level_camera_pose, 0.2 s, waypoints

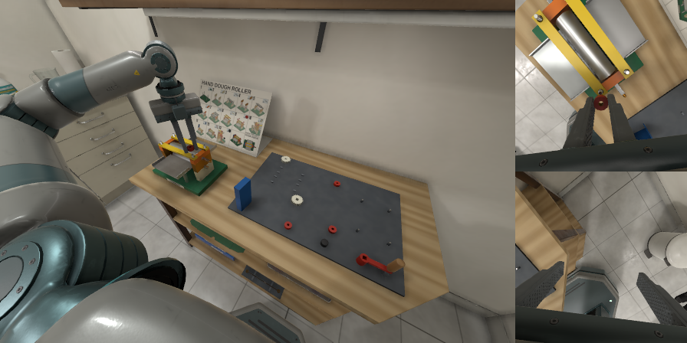R 560 361 10, 0 100 0, 29 0 -96, 128. L -233 353 483, 0 100 -1, 86 0 51, 23. Base. Head 29 44. Camera 546, 0 70 72, 100 0 0
R640590252500600500529500404128 L442588371500600499586500551023 B500500500 E500500

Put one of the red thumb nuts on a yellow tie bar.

R640590252499600500530500405128 L441593372500600500586500552013 B501499500 E495500
